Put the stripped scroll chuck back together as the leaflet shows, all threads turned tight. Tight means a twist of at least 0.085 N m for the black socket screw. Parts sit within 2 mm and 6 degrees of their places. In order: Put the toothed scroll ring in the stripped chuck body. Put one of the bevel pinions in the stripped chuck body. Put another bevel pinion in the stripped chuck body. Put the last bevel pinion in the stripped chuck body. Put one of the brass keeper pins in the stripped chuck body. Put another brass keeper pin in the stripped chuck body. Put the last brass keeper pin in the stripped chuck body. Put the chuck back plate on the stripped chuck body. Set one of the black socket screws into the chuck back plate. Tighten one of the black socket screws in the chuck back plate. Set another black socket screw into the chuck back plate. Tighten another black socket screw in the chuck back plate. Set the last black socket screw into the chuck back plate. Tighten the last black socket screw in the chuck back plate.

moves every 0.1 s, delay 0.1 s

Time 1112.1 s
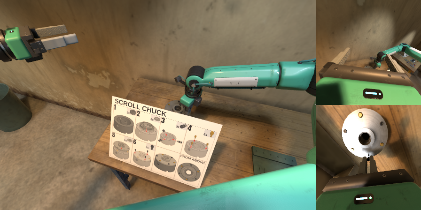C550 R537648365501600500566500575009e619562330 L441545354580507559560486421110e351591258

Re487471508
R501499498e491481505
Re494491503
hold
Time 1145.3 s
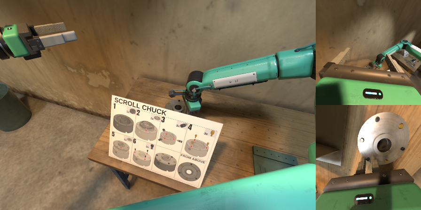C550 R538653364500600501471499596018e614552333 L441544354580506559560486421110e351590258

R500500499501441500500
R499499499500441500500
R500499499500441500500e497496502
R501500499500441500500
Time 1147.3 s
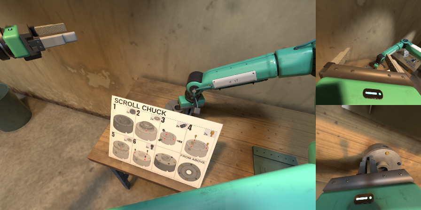C550 R538653364500600501400500492009e613550333 L441544354580507559560486421110e350590258

R499499498500559501500
R499499498500559500500
R499499498500559500500
R499499498500559501500e501504500
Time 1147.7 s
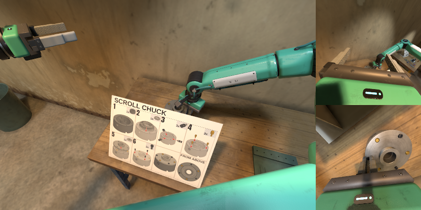C550 R538653364500600501430499571009e613551333 L441543354580507559560486421110e350590258

R498499499500558501500
R498499499500559501500e499502501
R498499499500559501500
R498499499500559501500
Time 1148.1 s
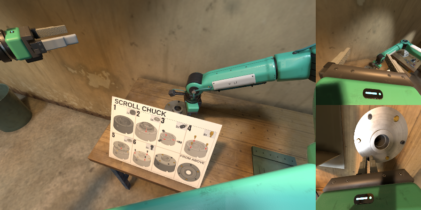C550 R538655364500600501498499600009e613554333 L441545354580507559560486421110e350591258

R498499500500559501500e500504500
R498499500500559501500
R499499500500559501500
R499499500500559501500e500503500
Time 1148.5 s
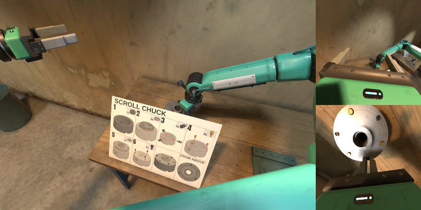C550 R538654364500600501582499557009e614554333 L441544354580507559560486421110e350591258

R499499500500559501500
R499499501500559500500
R499499501500559500500
R499498501500555500500e500503501
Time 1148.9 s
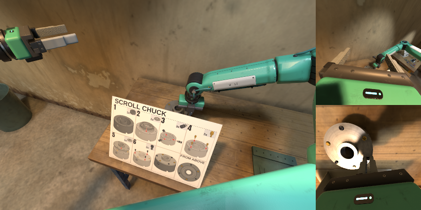C550 R538655364500600500597500475009e615556332 L441545354580507559560486421110e350591258

R500498500501535500500
R500498500501513500500
hold
hold
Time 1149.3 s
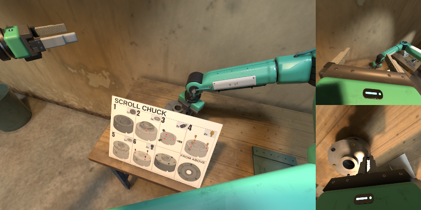C550 R538654364500600501571501429009e615557332 L441544354580507559560486421110e351590258

R500498500500492501510
R500498500500482500508
R500498500501467500500
R500500499501454500500e497496501
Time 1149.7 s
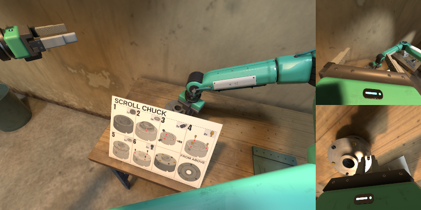C550 R538654364500600500579501438017e615557332 L441544354580507559560486421110e350590258

R501500499500448500500
R501499499500447500500
R501499499501447500500e498497501
R500499499501447500500
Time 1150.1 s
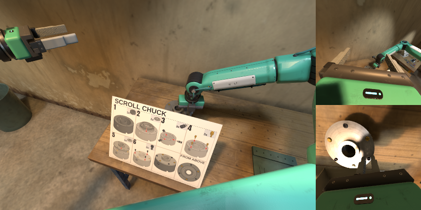C550 R538654364500600500600500505017e615556332 L441545354580506559560486421110e351591258

R500499499500447500500
R500499499500447500500e497498502
R501499499500447500500
R501499499501447500500e496497502
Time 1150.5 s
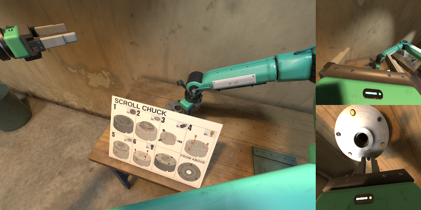C550 R538654364500600501567500574017e614554332 L441544354580507559560486421110e351591258

R501500498501447500500
R500498499500447500500e496498502
R500498499500447500500
R500499499500451500500e497497502
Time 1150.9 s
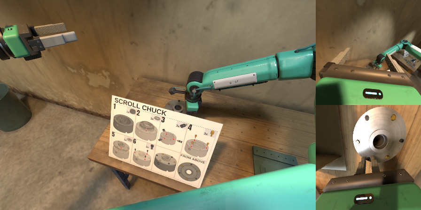C550 R538653364500600501495499600017e614552333 L441543354580506559560486421110e350590258

R500499499500469500500
R500500499500488500500
hold
hold
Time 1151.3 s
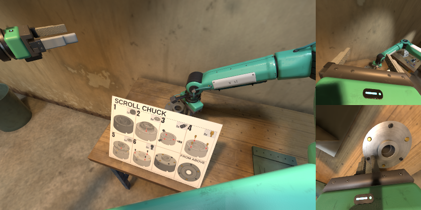C550 R538654364500600501450499586017e613552333 L441544354580507559560486421110e350591258

R500499500500508500483
R500499499500518500500
R500499499500533500500
R500499500500546500500e501500500
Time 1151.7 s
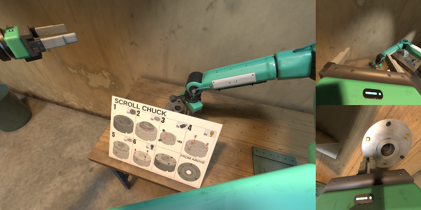C550 R538654364500600500461499592008e613552333 L441544354580507559560486421110e350591258

R500499500500553500500
R500499499500554500500
R500499499500554500500e500503500
R500499499500550500500
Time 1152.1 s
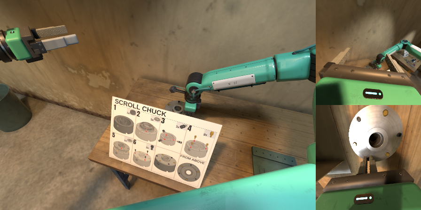C550 R538655364500600501532499595008e614554333 L441545354580507559560486421110e350591258

R500499499500531500500
hold
R500499499500502501500
hold
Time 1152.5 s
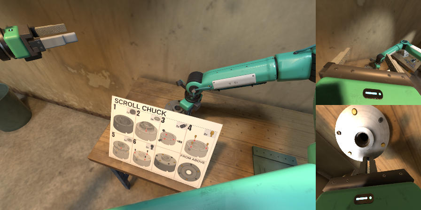C550 R538654364500600501571499570008e614554333 L441544354580507559560486421110e350590258

R500499499500504500500
R500499499500523500500
R500499499500543500500e498502501
R500499499500553500500
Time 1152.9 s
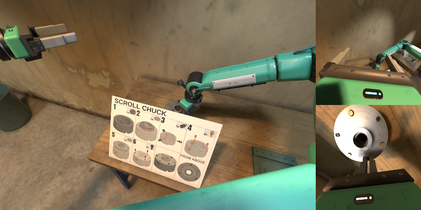C550 R538654364500600501580500560008e614554332 L441544354580507559560486421110e350590258

R500499498500555500500
R500499498500555501500e501504500
R499499498500554501500
R499499499500554501500
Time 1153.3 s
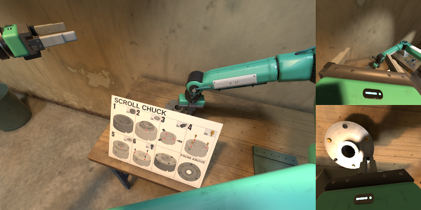C550 R538654364500600501599500485008e615555332 L441544354580507559560486421110e350590258

R499499499499551501500e500504501
R499499499499533501500
R500499500500513500500
hold
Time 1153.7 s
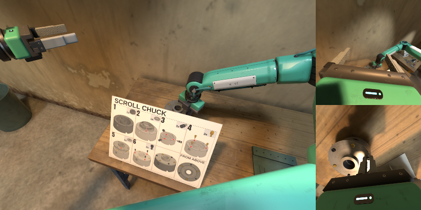C550 R538654364499600501571501429008e615557332 L441544354580507559560486421110e350591258

hold
R500499500501500500511
hold
hold
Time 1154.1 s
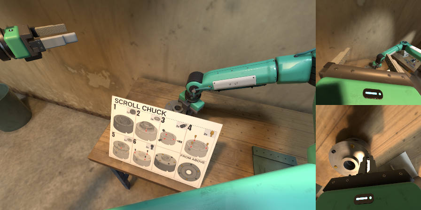C550 R538654364500600501567501426010e615557332 L441544354580506559560486421110e350590258

hold
R500499498
hold
hold
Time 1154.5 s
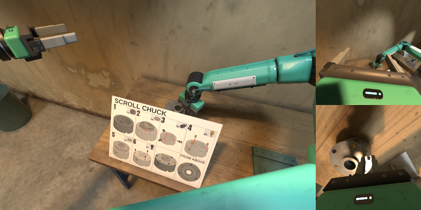C550 R538654364500600501567501426019e615557332 L441544354580507559560486421110e350590258

hold
R501498499
R501496499
R501490499
R501482499
R504474499501498500506
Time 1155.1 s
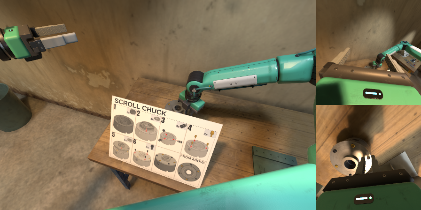C550 R538652364500600501567501426019e616556331 L441544354580507559560486421110e350590258

R511468498504495500500
R518467497506492500518
R525468497509490499500
R530469497511488499512
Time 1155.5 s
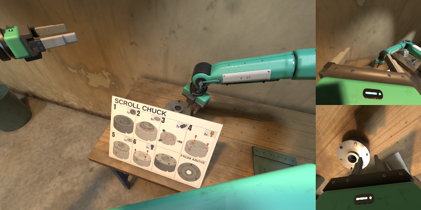C550 R542640364499600506572505431037e623550326 L441544354580506559560486421110e351590258

R532471497512487499500
R532472496511486499512
R532472496511486499500
R531472496512486499511
